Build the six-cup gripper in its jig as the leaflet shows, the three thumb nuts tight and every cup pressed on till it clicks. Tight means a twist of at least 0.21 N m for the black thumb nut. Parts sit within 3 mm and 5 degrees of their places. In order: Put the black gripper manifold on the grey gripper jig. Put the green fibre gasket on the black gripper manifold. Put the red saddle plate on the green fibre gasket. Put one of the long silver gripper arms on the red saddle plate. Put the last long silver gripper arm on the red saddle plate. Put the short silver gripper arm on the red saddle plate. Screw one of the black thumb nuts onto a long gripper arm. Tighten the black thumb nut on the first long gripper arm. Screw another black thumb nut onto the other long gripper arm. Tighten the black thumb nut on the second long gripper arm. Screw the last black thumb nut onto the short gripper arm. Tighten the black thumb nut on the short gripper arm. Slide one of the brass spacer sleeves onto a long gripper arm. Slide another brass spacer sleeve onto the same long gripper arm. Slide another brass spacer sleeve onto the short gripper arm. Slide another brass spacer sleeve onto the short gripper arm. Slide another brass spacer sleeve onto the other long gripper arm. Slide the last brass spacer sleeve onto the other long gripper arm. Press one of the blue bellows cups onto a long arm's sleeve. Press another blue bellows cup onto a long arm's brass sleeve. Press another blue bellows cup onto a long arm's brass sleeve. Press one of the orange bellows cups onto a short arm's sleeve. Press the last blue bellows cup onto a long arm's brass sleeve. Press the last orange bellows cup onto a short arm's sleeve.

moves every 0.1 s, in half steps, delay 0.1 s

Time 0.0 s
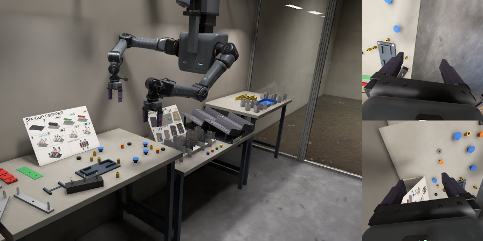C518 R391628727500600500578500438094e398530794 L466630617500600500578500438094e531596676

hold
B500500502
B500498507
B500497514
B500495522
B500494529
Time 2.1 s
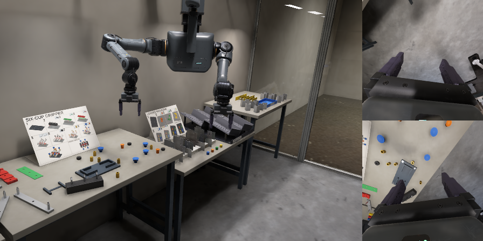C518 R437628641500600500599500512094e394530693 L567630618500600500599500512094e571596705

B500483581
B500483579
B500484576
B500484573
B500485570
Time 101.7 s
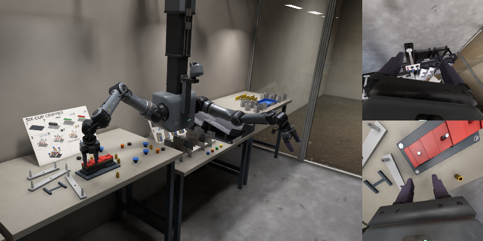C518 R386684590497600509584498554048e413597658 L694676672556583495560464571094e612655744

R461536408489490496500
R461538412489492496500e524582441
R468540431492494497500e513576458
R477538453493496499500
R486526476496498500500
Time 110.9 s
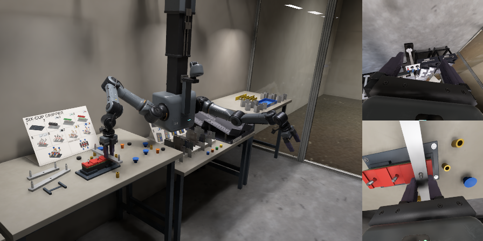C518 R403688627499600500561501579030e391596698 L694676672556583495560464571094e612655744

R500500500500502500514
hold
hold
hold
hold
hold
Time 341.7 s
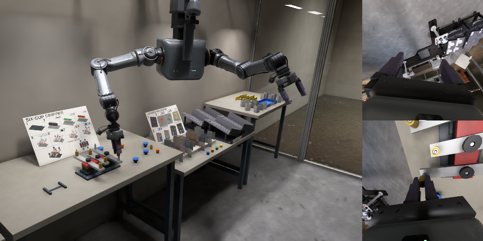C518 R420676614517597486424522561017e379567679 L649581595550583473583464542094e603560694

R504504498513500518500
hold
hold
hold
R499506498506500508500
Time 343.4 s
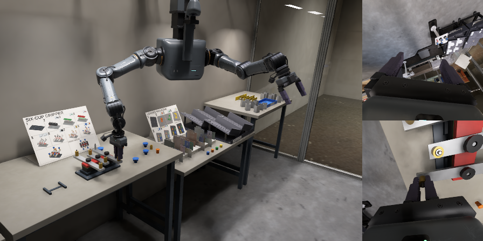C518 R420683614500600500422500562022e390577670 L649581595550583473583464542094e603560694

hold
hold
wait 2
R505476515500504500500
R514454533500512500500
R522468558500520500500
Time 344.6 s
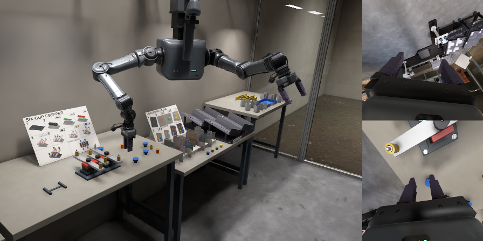C518 R431680639500600500443500582036e382572677 L649581595549583473583464542094e603560694

R538520590500530500500
R538520590500530500500
R540520589500530500500
R540520589500530500500
R538520590499530498500
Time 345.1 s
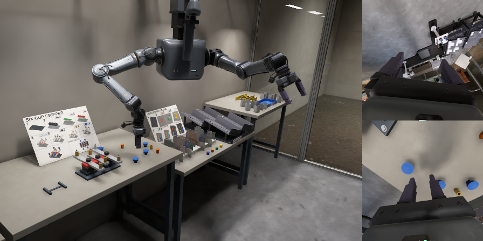C518 R443686666499600500473500596036e381577681 L649581595550583473583464542094e603560694

R537520589501530497500e507526505
R536518589502532499500e511530504
R539518588500532500500
R537520589500528500500
R534522581500526500500
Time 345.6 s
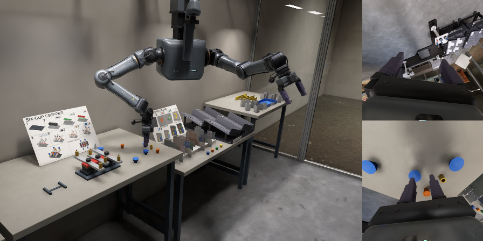C518 R452691688500600500500500600036e383584683 L649581595550583473583464542094e603560694

R527526563500522500500
R520528544500516500500
R509518522500508500500
R502506508
hold
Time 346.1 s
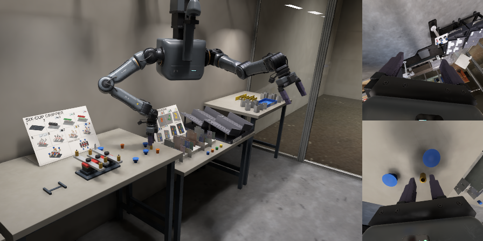C518 R457696701500600500515500599036e387594687 L649581595550583473583464542094e603560694

hold
R502508499
R505518497
R506522499
R503522501
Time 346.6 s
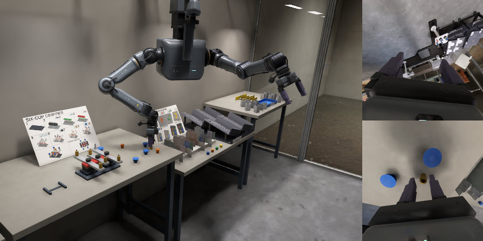C518 R458699701500600500515500599036e387595687 L649581595550583473583464542094e603560694

R500518500
R500512500
hold
hold
hold
R500500500500500500464
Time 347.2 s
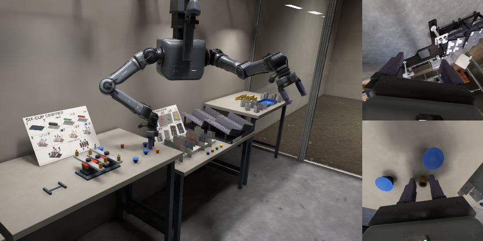C518 R458702701500600500515500599036e388597688 L649581595550583473583464542094e603560694

hold
hold
hold
hold
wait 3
R476490483497500499500
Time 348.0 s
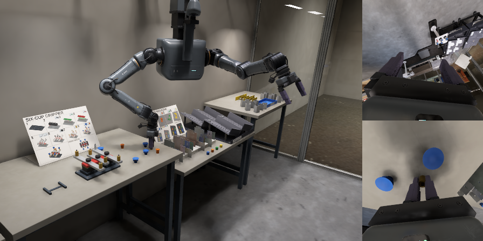C518 R458702701500600500515500599017e388597688 L649581595550583473583464542094e603560694

R447478466496500500500
R429470455494500501500
R424468451494500501500
R421468450494500501500
R421468450494500501500
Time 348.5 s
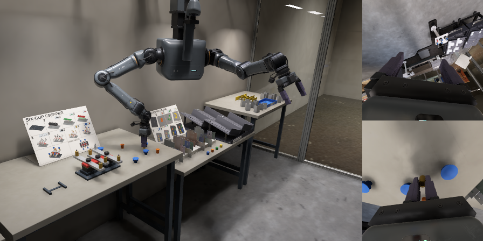C518 R444697692499600496515504599017e379582688 L649581595550583473583464542094e603560694

R421468450494500501500
R422468447494500501500
R420468448492500502500
R420468448492500502500
R421468450494500501500
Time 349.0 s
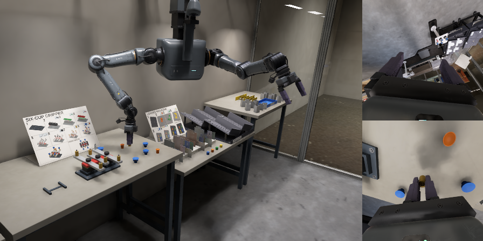C518 R422688678498599490515511598017e372560690 L649581595550583473583464542094e603560694

R421466450494500501500
R421466450492500502500
R420468448492500502500
R421468450494500501500
R423466449494500501500e499462516
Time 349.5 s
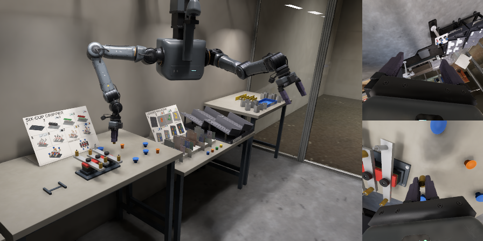C518 R398678662497598482515518597017e370540694 L649581595550583473583464542094e603560694

R424468451494500501500
R429474455494500501500
R440488461494500501500
R456500470
R477504485498500501500
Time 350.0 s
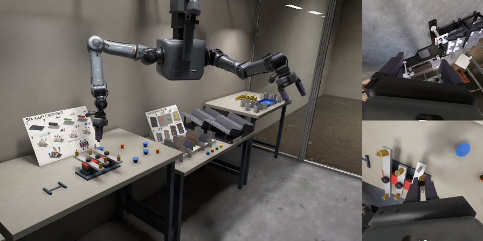C518 R380672651497597477514523596017e370535696 L649581595549583473583464542094e603560694

hold
R498500501
hold
hold
R500502500
R501506502
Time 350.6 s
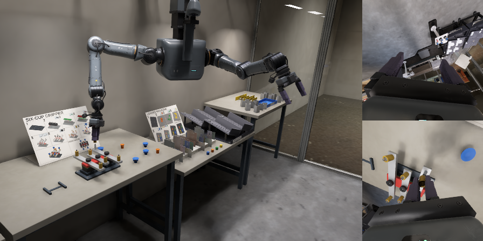C518 R377672649496597477514524596017e370536696 L649581595550583473583464542094e603560694

R499512503
R499516503
R501516502
R500512500502500499500
R499510498515500499500
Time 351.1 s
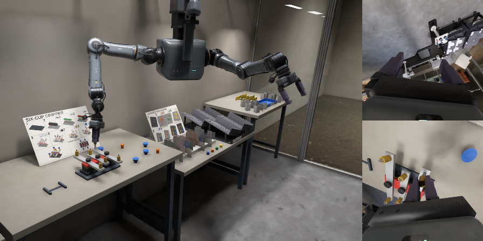C518 R377675649496597476514524596017e370538695 L649581595550583473583464542094e603560694

R500508496528500497500
R499504498521500496500
R500500500508500498500
hold
hold
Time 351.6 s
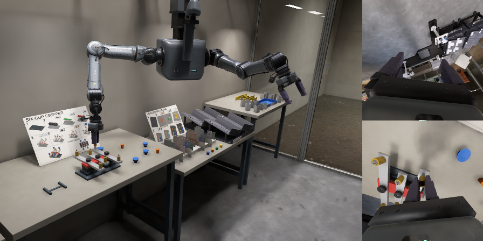C518 R377677649499600490514510598017e370543693 L649581595550583473583464542094e603560694

R499508498511500499500
R499516498519500497500
R500524500514500497500
R498528501
R498522501
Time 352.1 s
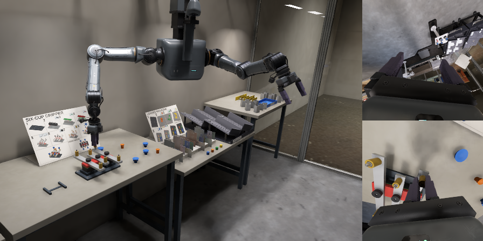C518 R377680648500600500514500599017e371549691 L649581595550583473583464542094e603560694

R498510501
R498504501
hold
hold
hold
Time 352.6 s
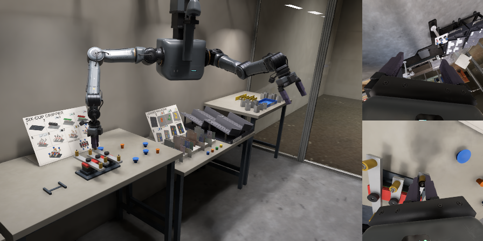C518 R377683648500600500514500599017e371551690 L649581595550583473583464542094e603560694

R498500501500500500519
hold
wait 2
R502500499
hold
hold
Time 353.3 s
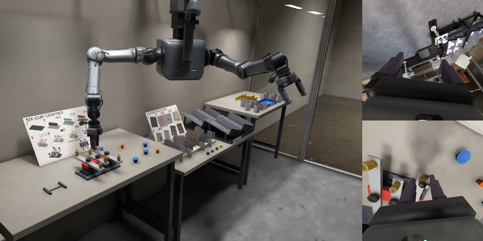C518 R377683648500600500514500599036e371551691 L649581595550583473583464542094e603560694

hold
R501468506500500500518
R500438518
R495438545
R497460575
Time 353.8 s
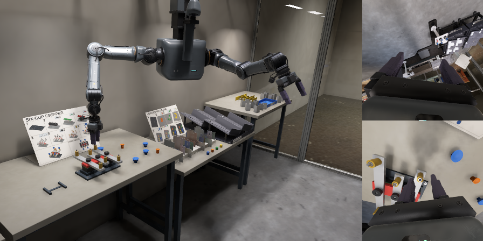C518 R377675651500600499514501599049e371545692 L649581594549583473583464542094e603560694

R496486591
R495512594
R498538586
R498560572
R499576552
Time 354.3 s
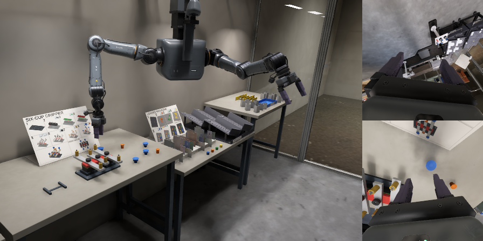C518 R376677675500600500515500599054e371534696 L649581595549583473583464542094e603560694

R499582534
R499574516
R499558507
R500532500
R500510500
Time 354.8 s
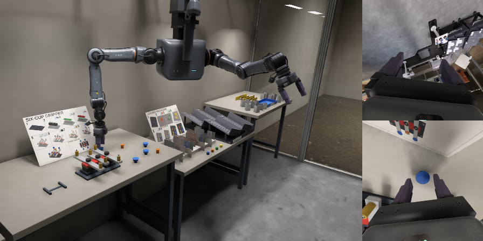C518 R376696682500600500514500599054e370550693 L649581595550583473583464542094e603560694

hold
hold
R502510499
R502520499
R502526499
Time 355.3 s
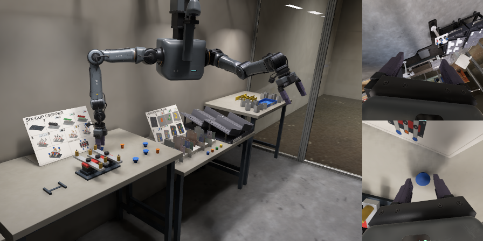C518 R376698682500600500514500599054e370553693 L649581595550583473583464542094e603560694

R498524501
R500518500500502500500
R500512500
R500508500
hold
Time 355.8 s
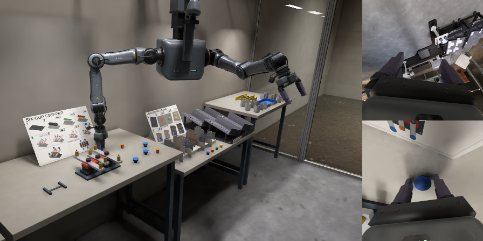C518 R376703682500600500515500599054e371558692 L649581595550583473583464542094e603560694

hold
hold
R500498500500500500497
hold
hold
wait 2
